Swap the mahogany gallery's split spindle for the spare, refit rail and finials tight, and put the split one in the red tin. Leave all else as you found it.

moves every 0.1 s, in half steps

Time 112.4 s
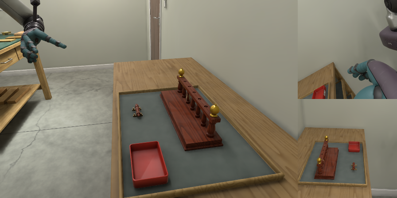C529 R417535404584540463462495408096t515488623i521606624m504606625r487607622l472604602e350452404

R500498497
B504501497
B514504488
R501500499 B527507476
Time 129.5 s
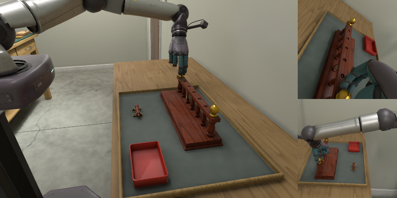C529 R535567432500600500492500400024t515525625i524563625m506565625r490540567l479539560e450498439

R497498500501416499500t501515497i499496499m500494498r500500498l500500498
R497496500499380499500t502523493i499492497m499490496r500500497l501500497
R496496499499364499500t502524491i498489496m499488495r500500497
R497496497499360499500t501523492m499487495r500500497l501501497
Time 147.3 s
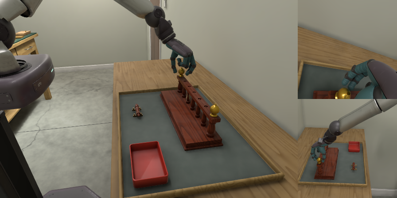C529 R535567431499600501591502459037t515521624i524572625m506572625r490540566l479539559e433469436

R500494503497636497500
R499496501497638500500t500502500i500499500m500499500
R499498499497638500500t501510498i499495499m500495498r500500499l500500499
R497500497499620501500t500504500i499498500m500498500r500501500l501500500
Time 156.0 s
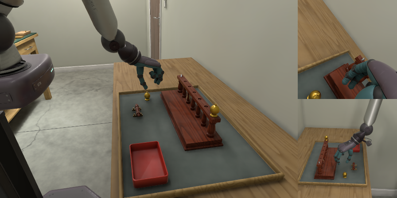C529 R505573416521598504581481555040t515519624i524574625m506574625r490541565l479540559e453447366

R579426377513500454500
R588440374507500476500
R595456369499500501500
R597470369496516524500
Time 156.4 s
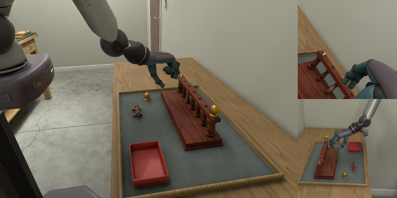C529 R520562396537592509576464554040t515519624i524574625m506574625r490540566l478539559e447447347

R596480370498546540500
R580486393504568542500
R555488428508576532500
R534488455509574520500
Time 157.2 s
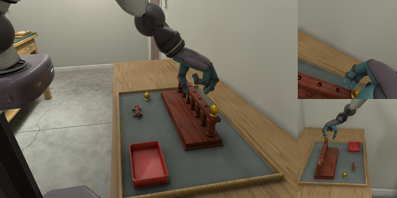C529 R537559370510599501598490485040t515519624i524574625m506574625r490540566l478539559e447443376

R512488484503572503500
R514486483503578503500e496576701
R517484483503584503500e497600694
R519480477506596503500e507626672
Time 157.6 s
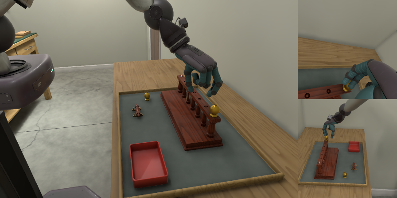C529 R539558367507600501583495444040t515519624i524574625m506574625r490540566l478539559e448453408

R521480475506606503500e522646645
R522480477504614504500e540650600
R522484477503618506500
R521486475503618506500
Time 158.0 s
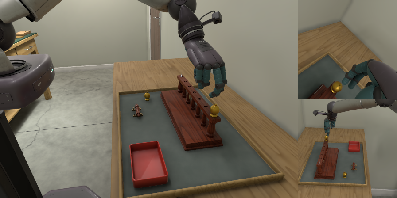C529 R543555363505600501532499405040t515519624i524574625m506574625r490540566l478539559e454477426

R519488471503618506500
R518490473503614506500
R516496474502606507500
R512514479500582506500
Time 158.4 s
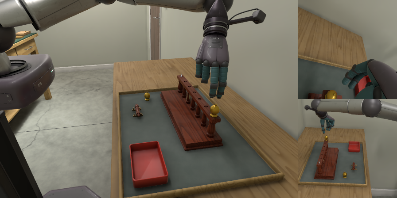C529 R547554358502600500466500406040t515519624i524574625m506574625r490540566l478539559e469491416

R507528484502556504500
R501526493501530501500
hold
hold
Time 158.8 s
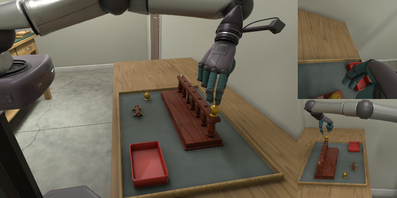C529 R548557357500600499443499418040t515519624i524574625m506574625r490540566l478539559e476497406

hold
R497500497
hold
R497510497t500504500i500499500m500499500
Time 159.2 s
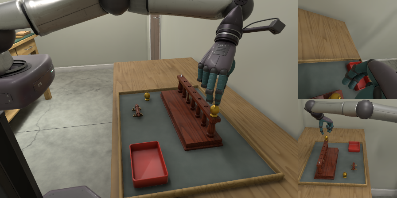C529 R547558357500600500443500418040t515519624i524574625m506574625r490540566l478539559e476498406

R499528499t501511498i499495499m500496499r500500498l501500499
R499546499t500505499i500498500m500498500r500499500l501500500
R500552497t500498501m500500501r500500501
R497542497t500507501i500491501m500491501
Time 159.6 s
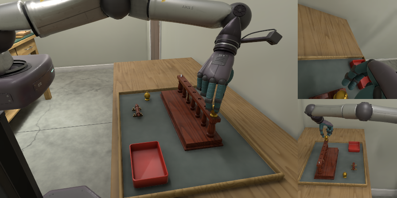C529 R548565357500600500443500418033t515524624i524571625m506572625r490540566l479539559e477500406

R497526497i500489500m500489500
Rt500504499i500498499m500498499
Rt501513496i499497498m500497498r500500498l500500499
Rt502524491i498492497m500491496r500500497l500500497
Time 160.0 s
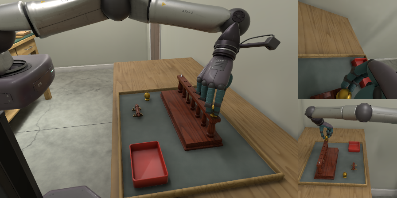C529 R548567357500600500443500418020t516530624i523564624m506565624r490540565l479540559e477502406

Rt503530488i498487496m499487495r500500497
R497498497501500501500t503528488r500500497l501500497
Rt503529488i498487496m499486494r500500497
Rr500500497l500500498
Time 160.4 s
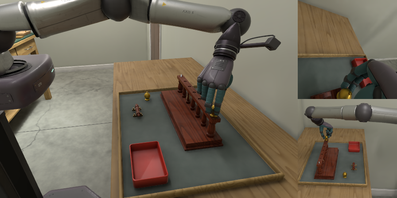C529 R548567357500600500443500417018t516532624i523563625m505565624r490540561l479540555e477502406

Rr500500497l500500498
R496500496l500500498
R496502496500494500500t502529488r500501497l500501498
R497504497500476500500e484498529
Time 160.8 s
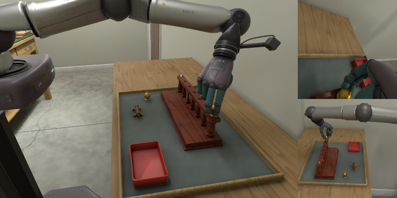C529 R548567357500600500445500416017t516531624i523563625m505564624r490541558l479540552e477502406

R496504499500452500500
R497504500501418499500r499501499l500501499
R497504500501392499500e435448585
R496502499500374500500
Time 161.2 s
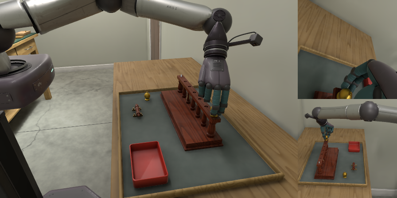C529 R548567357500600501490501401017t516531624i523563625m505564624r490542556l478541551e470496417

R496502499499368499500r500502499
R496502499499364499500
R494504497499366499500
R494504497499378499500
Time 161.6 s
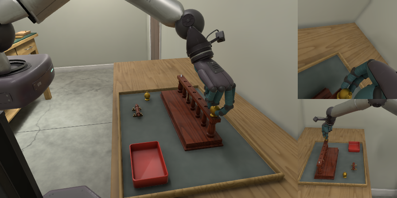C529 R547567357499600501563502422017t516531624i523563625m505564624r490543556l478541551e461477417

R494504497499390499500
R496504499499400499500
R496502499499406499500t500529488m501488496e495418285
R496502499500410497500e491448284
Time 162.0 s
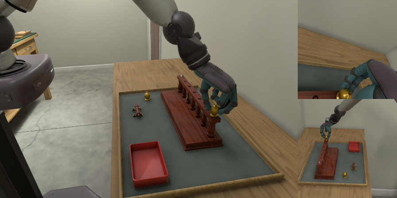C529 R547567357499600500595501470017t516531624i523563625m506564624r490543556l478541551e460456387

R497502497501412499500
R499502499501406499500e487504294
R499500499501398499500
R499500499503386497500
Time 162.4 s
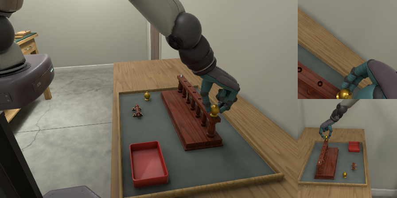C529 R547567357498600499597502524018t516531624i523563625m507564624r490543556l478541551e458454354

R499500499503376497500
R499498499503368497500e520586392
R499498499501366499500
R499498499501366499500
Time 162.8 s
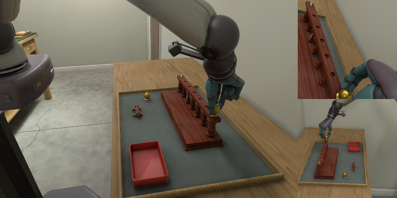C529 R547567357500600499553501584018t516531624i523563625m507564625r490543556l478541551e460466333

R499498499503366500500
R499498499503364500500
R497498497501364501500
R496498499500392500500
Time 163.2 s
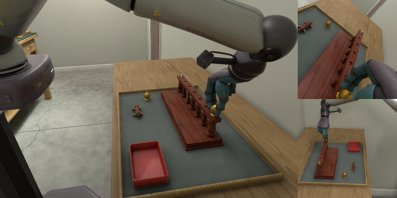C529 R547567356500600500478500598018t516531624i523563625m507564625r490543556l478541551e472486334

R496498499500436500500
R494498500
Rt500529488i499487495m499486494
hold
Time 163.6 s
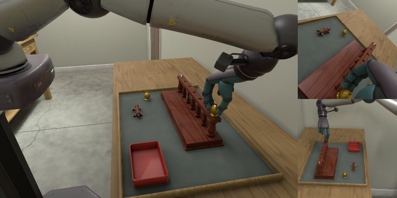C529 R547567356500600500460500592017t514531624i523562624m506565625r490543556l478541551e476494339

hold
R496498502499498501500t501521493i499492497m499490496
R497498500499506501500t500506498i499498499m500497499
R497498503500544500500t501499500i500502500m500501500
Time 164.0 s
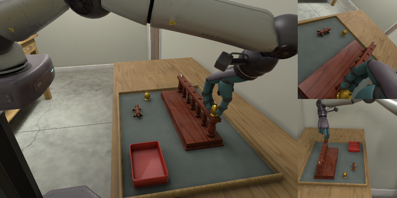C529 R547567356500600500462500593019t514530624i524563624m506565625r490543556l478541551e477494339

R497498503500590500500t501497500i500504500m501503500
R497498503500622500500t501494500i500506501m500505500
R496498502500636500500t501491500i500509501m500508500r500499502l500499504
R497498503500640500500t500494500i500505501m500504500r500498506l500499503
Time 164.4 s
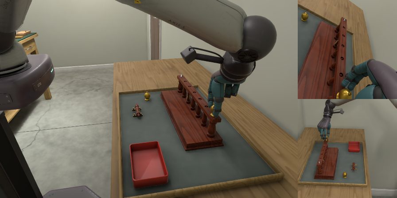C529 R547567357499600500529501596035t515522624i524571625m506572625r490542557l478541553e466478331

R497498503500642497500r500499504l501498506
R497498500500642497500r500499506l501499504
R497498500499640499500r500499505l500500503
R497498500499626499500i500501500r500498503l500500502
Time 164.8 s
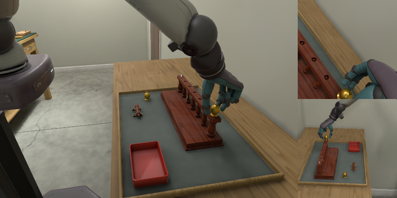C529 R547568357498600500590501544036t515521624i524572626m506572625r490540565l478540558e457460338

R500498500499612499500r500500502
R500496500499600499500r500500501
R501496499499592499500e514488699
R503494500497588497500e512512710
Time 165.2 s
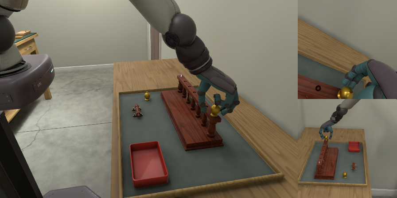C529 R547568357498600501599502486037t515521624i524573626m506572625r490540566l478539559e459453366

R503492500497584497500
R501492501497588500500e505566715
R503492500497594500500
R504492501496602499500
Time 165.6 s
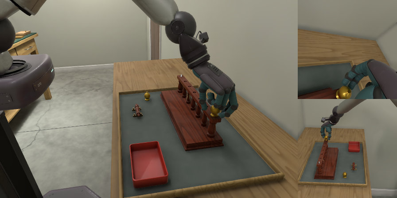C529 R547568356498600502578503438037t515521624i524573626m506572625r490540566l478539559e460461400

R506490503496614499500
R506490506496626499500
R503494506496634502500
R500498503496638502500t500503500i500497500m500497500
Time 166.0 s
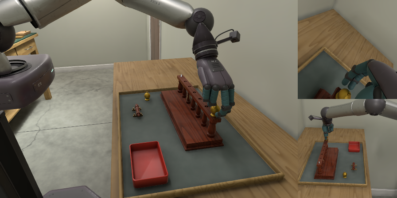C529 R548567357500600502516502401037t515521624i524573626m506572625r490540566l478539559e463486421

R499500501497640503500t501505500m500498500
R497500497497636503500t500502500m500498500
R496498499497600503500t501506499i500496499m500497499
R494498500500556503500t500501500i500496500m500497500
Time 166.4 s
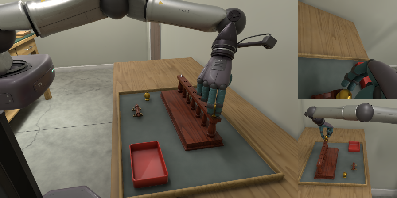C529 R548567356500600500448500415027t515526624i524568625m506568625r490540566l478539559e475501409

R494498503501522501500t500508500i500495500m500496500
Rt499507501m500496501
Rt500499500i500495500m500496500
R499500499500494500500t500496500i500499500m500495500
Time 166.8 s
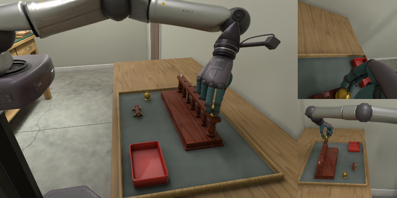C529 R547567357500600500443500418022t515528625i524564626m506565625r490540566l478539559e477502406

R499500499500458500500t500509498i499496499m500497499
R499500501500412500500t501520495i498492497m500493497r500500497l501500498e448464583
R499498501500378500500t502527491i498488496m499489495
R497496500499364499500m499488494r500500497l501500497
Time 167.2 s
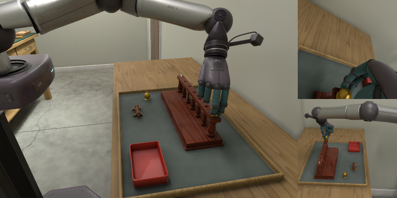C529 R548567357500600501489501401018t516531624i523563625m506564625r490540563l479539557e470496417

R497498500499360499500r500500497
R497498500499360499500i498488496l501500498
R496498499499368499500r500500497l500500498
R496500499499382499500
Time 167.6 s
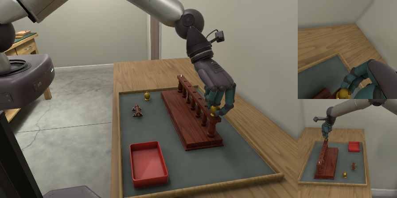C529 R547567357499600501564502423018t516531624i523564625m505563624r490540560l479539554e461475417

R494500500499392499500r500501497l500500498
R496498502500402497500
R496498502501408499500t500522492i499487496m500489496r500501498l500501498e494418289
R496498502501412499500
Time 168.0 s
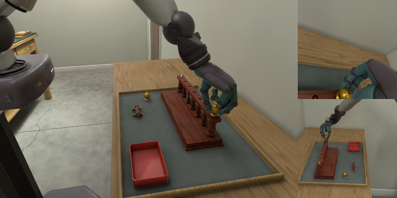C529 R547567357499600500595501470017t516532624i524564625m505564625r490541557l479540552e460455386

R497498500501412499500e487480291
R497498500501410499500t500522492m500488495r499501499l500501499
R497498500503408500500
R499496501503396500500e492548332
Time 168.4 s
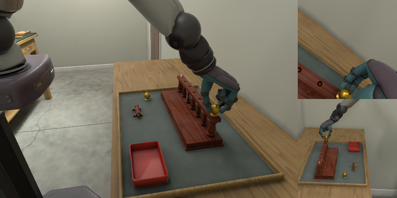C529 R547567357499600499597501523017t515531624i524563625m505564625r490542556l478541551e457454353

R497496500504380498500i498488496r500502499
R497496500504366498500
R497496497504360498500e536600421
R497496497503360500500
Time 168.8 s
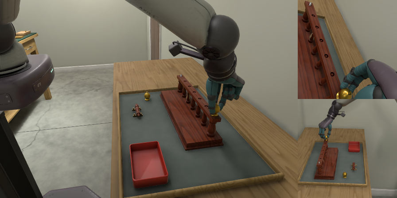C529 R547567357500600500553501585017t515531624i524563625m505564625r490543556l478541551e459467332

R497496497501360499500
R496496499501360499500
R496496499500364500500
R496496499500398503500
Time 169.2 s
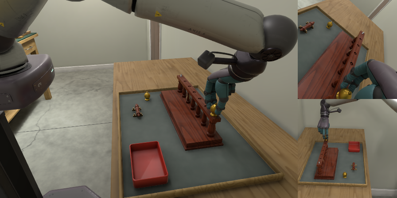C529 R547567357501600500475500597017t515531624i524563625m505564625r490543556l478541551e472487334

R496496502500442503500
hold
hold
R496496502
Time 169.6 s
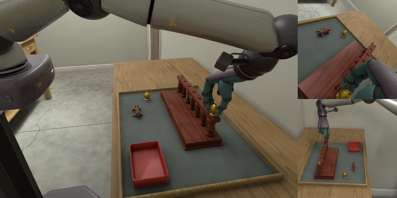C529 R547567356500600501460499592017t515531624i524563625m505564625r490543556l478541551e476494339

hold
Rt501514496i499493498m501493497
Rt500502500i500499500m500499500
R497496500499516499500t500498500i500502500m500502500
R497498500499558499500t500497500i500504500m499504500
R497498503500600500500t500492500i500508500m500508500r500499501l500499501
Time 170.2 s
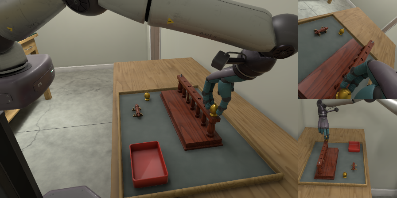C529 R547567357500600500470500595023t515528624i524565625m505566625r490543556l478541551e475491337

R496498502500628500500t500492500i499508500r500499502l501498503
R496496502500638500500t500495500i499505500m501503500r500498506l501498505
R496498502500642500500i500501500r500499504
R496498502501642499500r500497504
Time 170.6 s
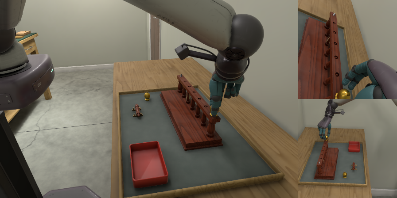C529 R547567357499600500544501590036t515521624i524573625m506572625r490541561l479539556e462472330

R496500502499642499500r500498504l500500502
R497500500499636499500
R497498500499622499500l500500502
R499498499499606499500r500501501
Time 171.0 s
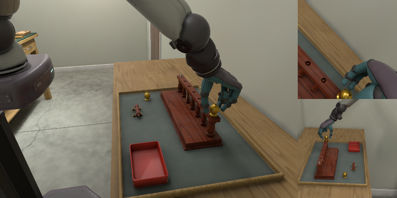C529 R547567358498600501595501531036t515521624i524572625m506572625r490539564l478539558e457456345

R499496499499596499500r500501501l501500502
R500496500499590499500r500501501e514492699
R500494500497586497500
R501494499496584499500e509542708
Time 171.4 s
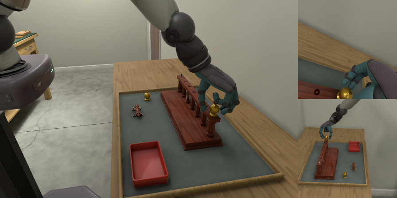C529 R546568357498600502597502477036t515521624i524572625m506572625r490540566l479539560e459453376

R501494499496590499500
R504492498496598499500
R504492501496608499500e502634690
R504490504496620499500e510654648
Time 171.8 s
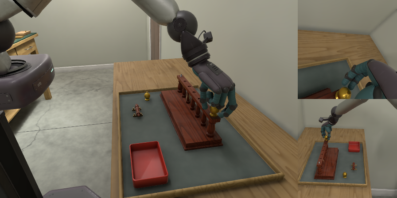C529 R547568357499600502570502429036t515521624i524572625m506572625r490540566l479539560e460468410

R503490503497630500500e525654593
R501494501497638500500
R500496500496640502500t500502500i500499500
R499500499497642503500t501509498i499495499m500496499r500500499l500500499
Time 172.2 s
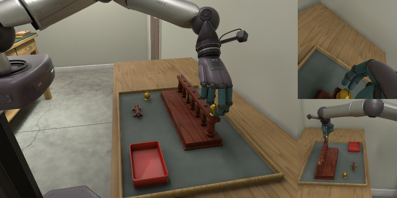C529 R548567357501600502499502400036t515522624i524572625m506572625r490540566l479539560e467491420

R496500499497628503500t500502500i500499500m500499500r500500501l499500500
R494500497497586503500t501510498i499495499m500495499r500500499l500500499
R494498497500544503500t500504501i500494501m500494501r500500501l500500501
Rt500501500i500499500m500499500r499500500l501500500
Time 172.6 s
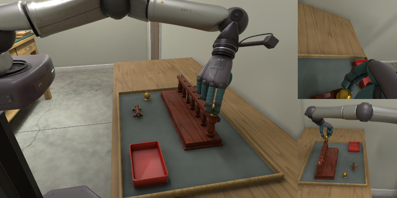C529 R548567357500600500445500417022t516529624i523566625m506567625r490540566l479539559e476501407

Rt500508498i500497499m500497499r500500498l500500498
Rt501513496i499495498m500495497r500500497l501500497
R497500500500486500500t500507498i500498499m500498499r500500497
R497498500500444500500t500508498i499497499m500497499r500500497l501501497
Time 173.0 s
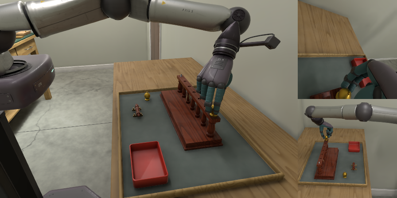C529 R548567357500600501445500417020t516531623i523565625m506566624r490540563l479539557e477501407

R497498500500402500500t500511497i499496499m500496499r500500497e438456591
R497498500500372500500t500512496i499495499m500495498r500500497l500500498
R496498499499362499500t500513495i500494498m500494497r500500497l500500498
R496498499499360499500t500516495i499493498m500493497l500500498
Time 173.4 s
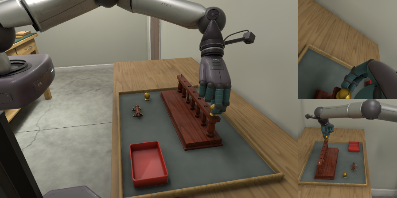C529 R547567358499600502506502400019t516532623i523565624m506566624r490540560l479540554e466490420

R496498499499362499500t501518494i499492498m500492497r500501498l500501498
R497498497499372499500i499493498r500501498
R497500497500382497500t501521493i499490498m500489497l500501499
R497500497500394497500i499490497r500501499l500501499
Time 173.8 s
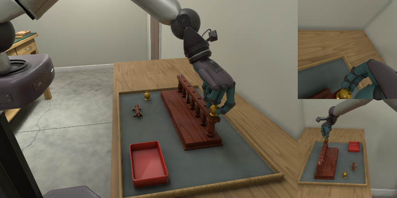C529 R547567358498600501574502433018t517532623i523564624m506565624r490541557l478541552e460467409

R499498499500404497500
R499498499500412497500e492432291
R499498499501414499500t500521492r499501499e490462291
R499498499501414499500
